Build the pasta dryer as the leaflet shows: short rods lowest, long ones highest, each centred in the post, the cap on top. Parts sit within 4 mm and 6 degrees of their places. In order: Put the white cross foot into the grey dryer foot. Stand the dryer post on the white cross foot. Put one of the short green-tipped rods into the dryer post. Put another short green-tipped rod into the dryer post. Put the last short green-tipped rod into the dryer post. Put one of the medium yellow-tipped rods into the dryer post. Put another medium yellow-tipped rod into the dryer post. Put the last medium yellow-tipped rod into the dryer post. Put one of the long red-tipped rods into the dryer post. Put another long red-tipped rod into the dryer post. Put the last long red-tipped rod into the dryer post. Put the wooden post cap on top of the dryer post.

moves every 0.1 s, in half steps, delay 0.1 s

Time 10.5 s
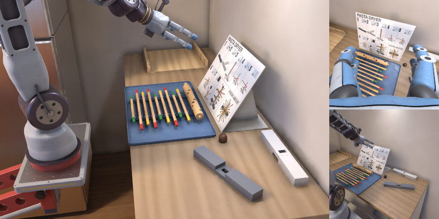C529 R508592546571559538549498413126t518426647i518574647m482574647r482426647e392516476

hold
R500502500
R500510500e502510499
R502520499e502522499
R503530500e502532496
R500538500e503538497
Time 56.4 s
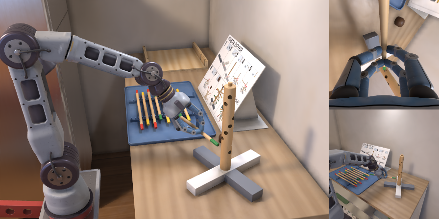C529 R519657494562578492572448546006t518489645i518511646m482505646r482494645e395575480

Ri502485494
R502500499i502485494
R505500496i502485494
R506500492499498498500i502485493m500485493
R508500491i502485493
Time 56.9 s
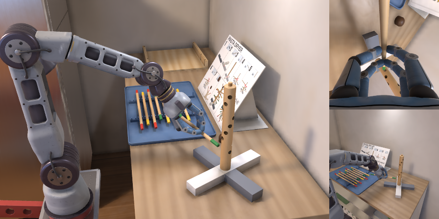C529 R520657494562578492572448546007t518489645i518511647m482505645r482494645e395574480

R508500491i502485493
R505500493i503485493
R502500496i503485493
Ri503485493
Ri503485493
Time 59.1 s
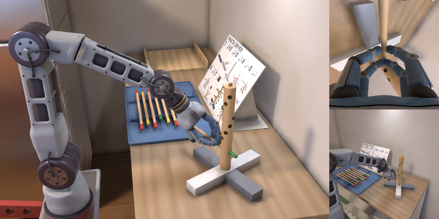C529 R531657477563577493570447548008t518488645i518512647m482506646r482494646e404574482

Ri502495498
Ri502496498
R500500500i502496498m500496498
Rt500502500i502497499m500497499r500503499
Rt500501500i501499500m500499500r500501500
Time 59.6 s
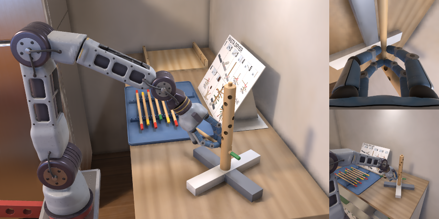C529 R532657476563577493570447548009t518488645i518512646m482506646r482493646e405574482

R498500501t500499500i500500501m500501500r500499500
Ri500501500
R498500504t500499500r500499500
R493500511t500499500i500501500m500501500r500499500
R485502523t500496500i500504500m500504500r500496500
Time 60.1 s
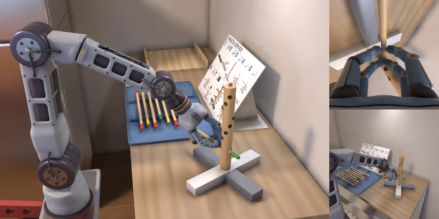C529 R531657476563577493570447548011t518486646i518513647m482507646r482492646e405574482

R472506544t500495500i500505499m500509500r500491500
R462508557t500496501i500504500m500510501
R467504551t500499501r500494501
R478504533r500497501
R490502516m500502500
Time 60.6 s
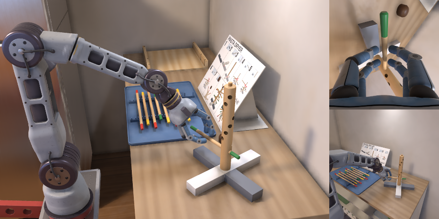C529 R524658487563577493570447548020t518482646i518518647m482517647r482483646e399574481

R497502505
hold
hold
R503500500t500502500i500498500m500498500r500502500
R504500499t500505500i500494500m500495500r500505500
hold
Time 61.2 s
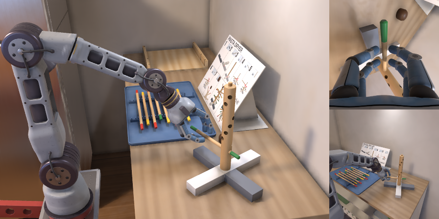C529 R524659489563577493570447548018t518483647i518517647m482517647r482483647e398574481

Rt500505500i500494500m500495500r500506500
Rt500501500i500497499m500497499r500503499
R502500499t500505498i500492497m500493497r500507497
R507494489t500508496i500488494m500489495r500511495
R514488473t500509496i500487494m500489495r500511495
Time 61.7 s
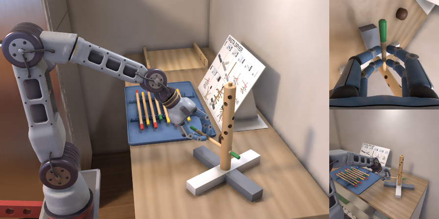C529 R524659488563577493570447548008t518487646i518512646m482510645r482491645e398574481

R526490456t500509497m500492497
R533496446
R532500450
R525500464t500509496
R513500481
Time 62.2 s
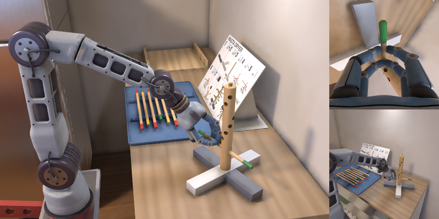C529 R531657477563578493570447548007t518488646i518511646m482506644r482494644e404574482

hold
hold
hold
Rt500504498i500494498m500496499r500503499
R499498498t500501500i500499500m500499500r500501500
Rt500499500i500501500m500501500r500499500
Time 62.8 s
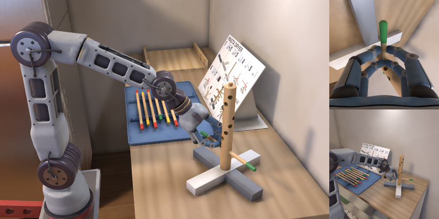C529 R532657475563577493570447548008t518488646i518511646m482507644r482494644e405574482

hold
Rt500499499i500501499m500501499r500499499
Rm500501500r500499500
Rt500496500i500504500m500504500r500496500
hold
R497494503t500500501i500500501m500502500r500498500
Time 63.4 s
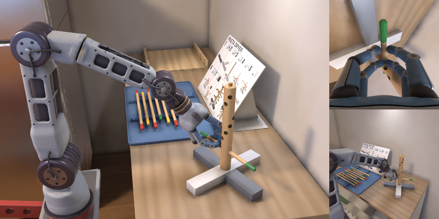C529 R532657475563577493570447548012t518485646i518514646m482509644r482492644e405574482

R491482505t500502500i500499500m500502501r500497501
R485468513497494503500t500502500m500503502r500497502
R475462526494484505500r500496502
R466466546489470506500m500503501
R459476570482452510500
